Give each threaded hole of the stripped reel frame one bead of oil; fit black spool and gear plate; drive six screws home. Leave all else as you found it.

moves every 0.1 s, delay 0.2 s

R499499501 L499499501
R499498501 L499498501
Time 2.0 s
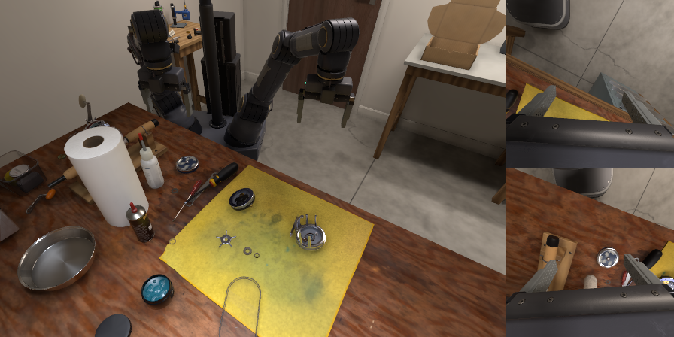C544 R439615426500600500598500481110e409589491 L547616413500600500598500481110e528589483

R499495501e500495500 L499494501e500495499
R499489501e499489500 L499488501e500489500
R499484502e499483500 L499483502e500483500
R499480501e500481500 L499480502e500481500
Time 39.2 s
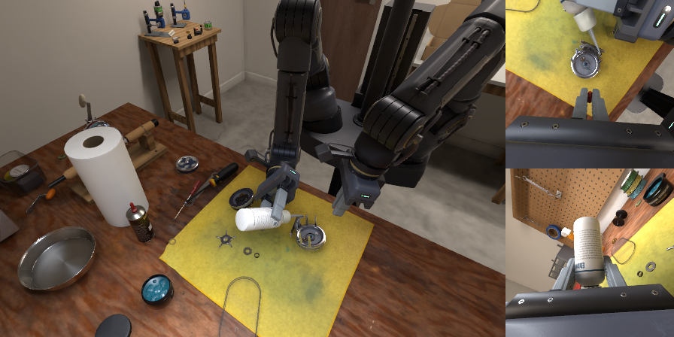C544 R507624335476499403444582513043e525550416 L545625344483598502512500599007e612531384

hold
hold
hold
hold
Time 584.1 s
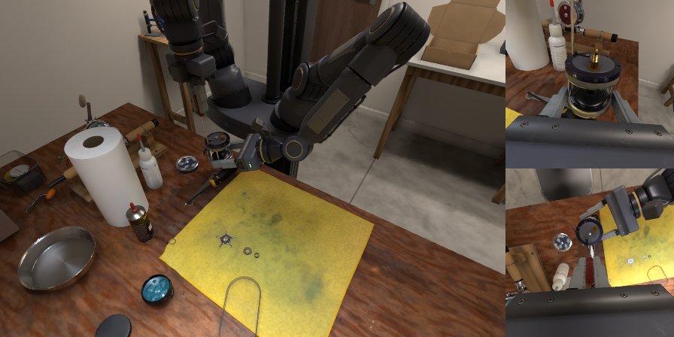C544 R468594397508600497569492428011e469532477 L475635401410534525527500596069e573552400

R501501500505561498500
R500501500505561498500e519507494
R500501500505560498500
R500501501505562498500
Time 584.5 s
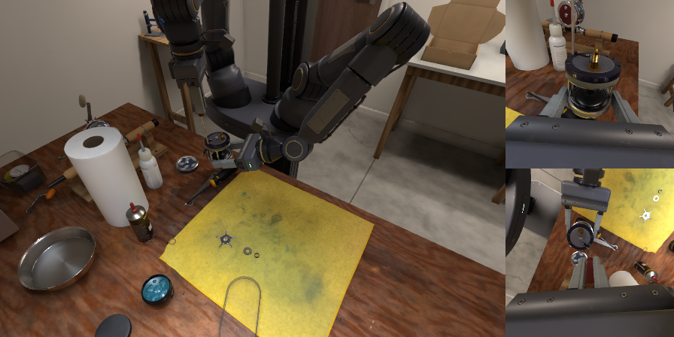C544 R469594396508600497486498401011e475533476 L475635401410534525527500596069e573552400

R500501501505561498500
R499501501505560498500
R499501501504557499500
R500498501503535499500
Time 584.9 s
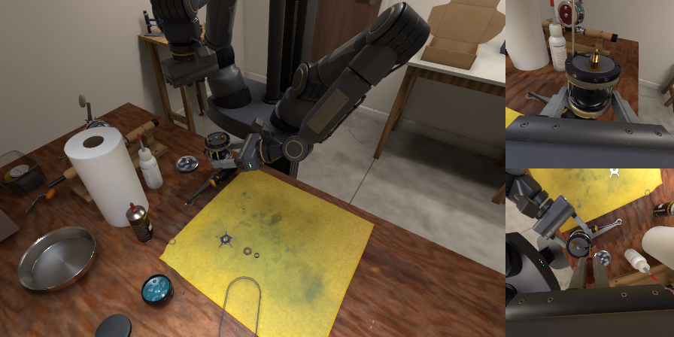C544 R468594396508600497415506448011e482536474 L475635401410534525527500596069e573552400

R500495501501509500500
R499496502498478501500e497499500
R501498503496453501500e492495503
R502499503495443501500
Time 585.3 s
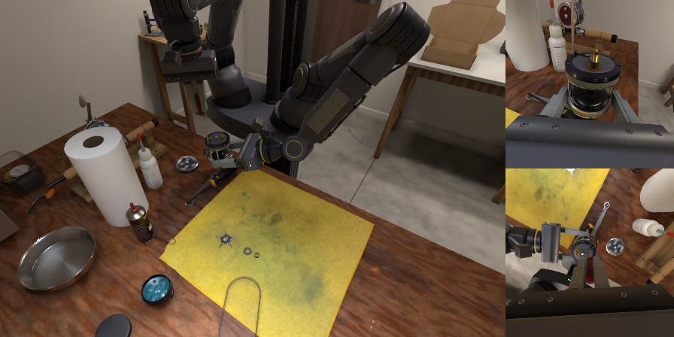C544 R468594395508600498400508498011e486537472 L475634401409534525527501596069e573552400

R501499502495442501500
R500499503495440501500
R500499503495440501500
R500499503495440502500
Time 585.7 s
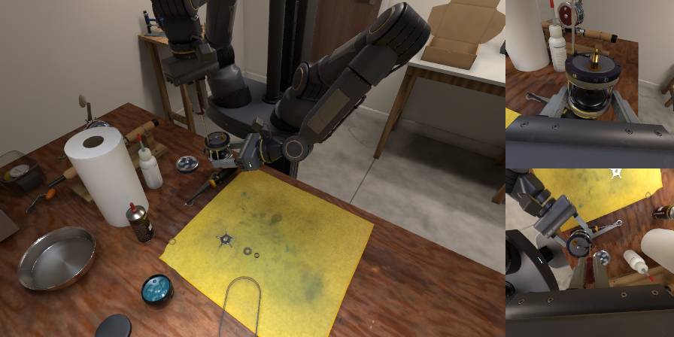C544 R469593396508600497430504428011e481535474 L475635402409534525527501596069e573552400

R500499503495440502500
R499499504495440501500e487498502
R499499503495441501500
R499499503495440502500
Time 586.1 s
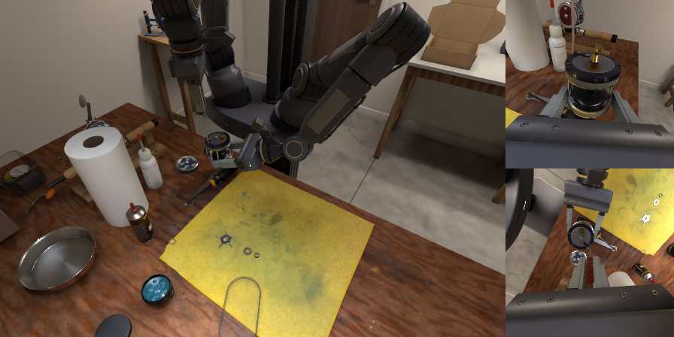C544 R469593397508600498514497401011e473532476 L475635401409534525527501596069e573552400

R498499503495441502500
R498499502495440501500
R498500502496441501500
R498500502495441502500
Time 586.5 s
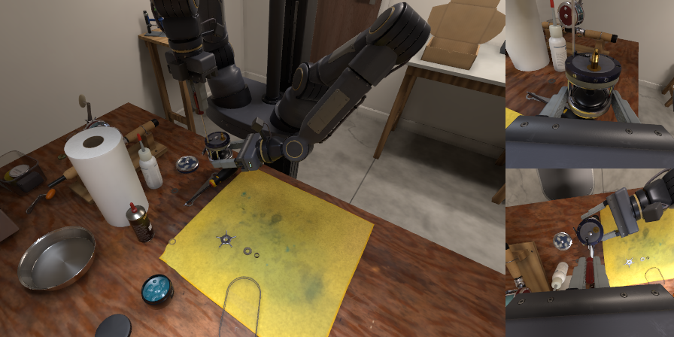C544 R468593397508600497586492449011e467532477 L475635401409534525527501596069e573552400

R499499501495440502500
R499499501495440502500e489501498
R498499501495440501500
R499499501495440501500
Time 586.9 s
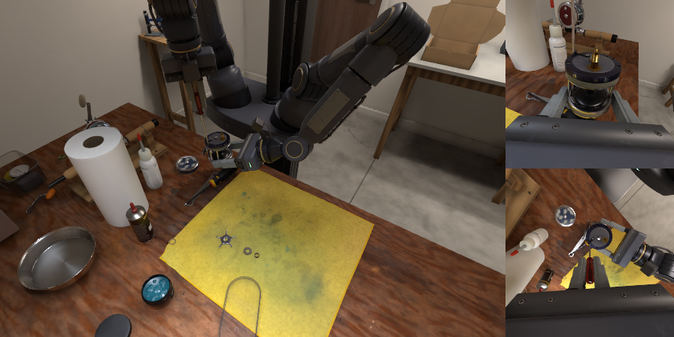C544 R468593397508600497594493534011e460532477 L475635401409534525527501596069e573552400

R499499500495439502500
R499499500495441502500
R500500500495441501500
R500499500495440501500
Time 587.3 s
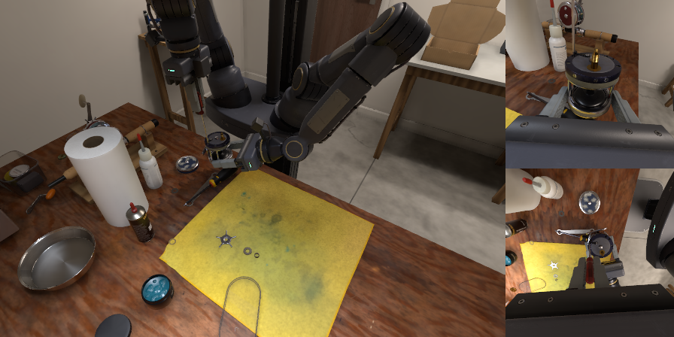C544 R467593397508600498531500595011e454533476 L475635401409534525527501596069e573552400

R500499500495440502500e492504496
R501499500495440502500
R502499500495440501500
R501499501495440501500
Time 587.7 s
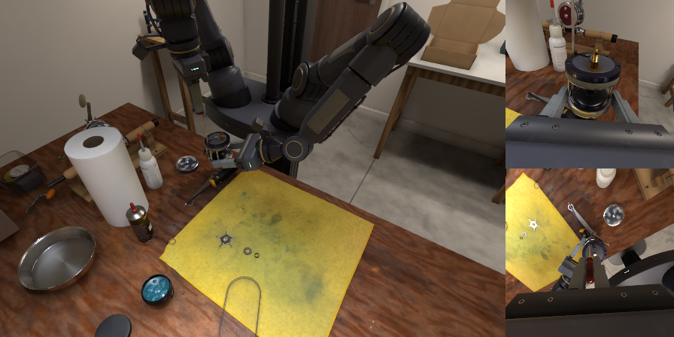C544 R467593396508600498446506584011e449534475 L475635401409534525527501596069e573552400

R501500502495444501500
R501500502497464501500
hold
hold
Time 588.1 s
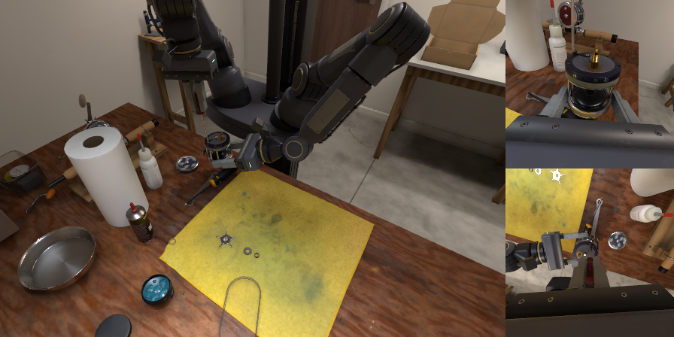C544 R468593396508600498401508513011e445536474 L475635401409534525527501596069e573552400

R499499501500500500500
hold
hold
R500502502
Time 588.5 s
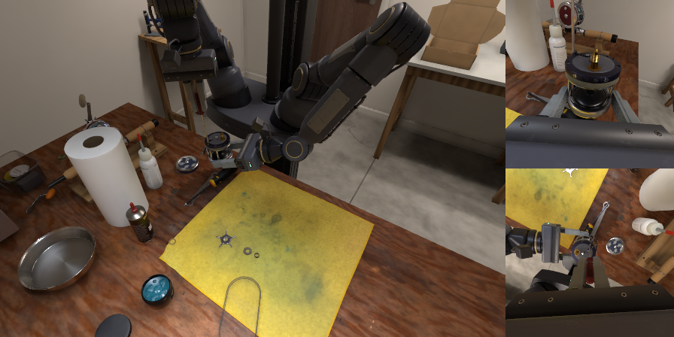C544 R468593396508600498400508500011e444537473 L475635401409534525527501596069e573552400

R500504502500504500500
R499503502502525499500
R498502502504547498500
R498501502504558499500
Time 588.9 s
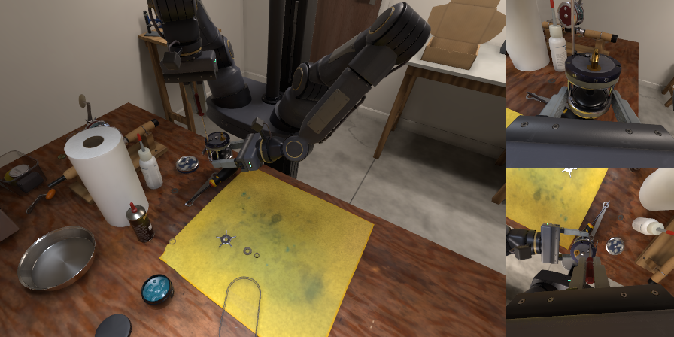C544 R468594395508600498400508502011e444537473 L475635401409534525527501596069e573552400

R499501503505561499500e515494503
R499501503505560499500
R499501503505561499500
R499501503505561499500
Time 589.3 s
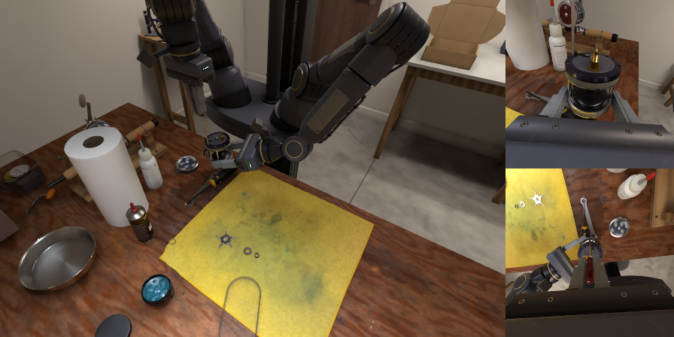C544 R467595396508600498431508572011e448535475 L475635401410534525527500596069e573552400

R500501504505562499500
R500501504505560499500
R500501504505561498500
R501501503505561498500e516498501
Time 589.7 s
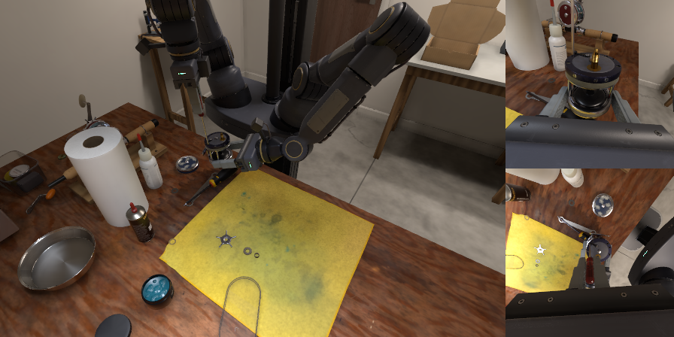C544 R467595396508600497513501599011e453533476 L475635401410534525527500596069e573552400

R501501503505561499500
R502501503506561499500
R501501502505561498500
R501501502505560498500
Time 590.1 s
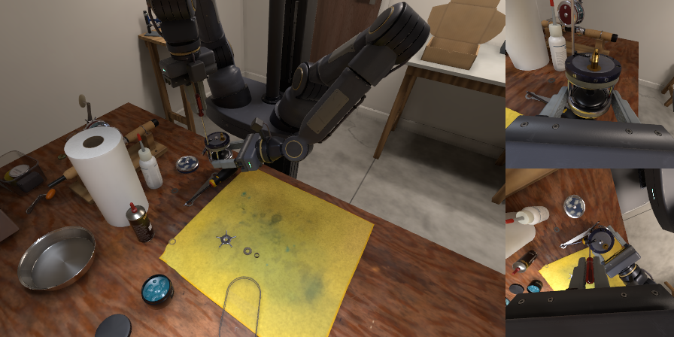C544 R467595397508600497586494552011e459532477 L475635401410534525527500596069e573552400

R502501502506561499500
R502501501506561499500e519502497
R502501501505560498500
R502501501505560498500
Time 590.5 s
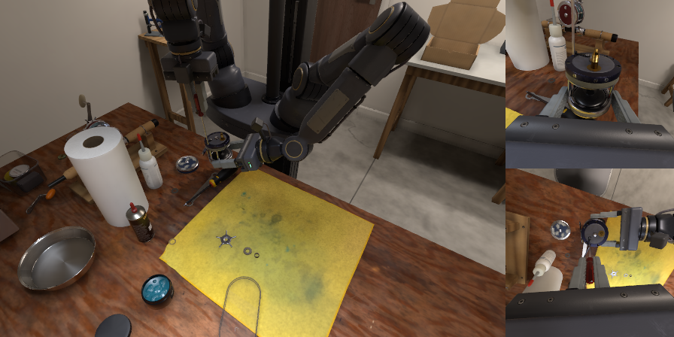C544 R468595397508600497593491465011e465532477 L475635402410534525527500596069e573552400

R501501501505562499500
R501501500505560499500
R501501500505561498500e519506494
R500501500505560498500
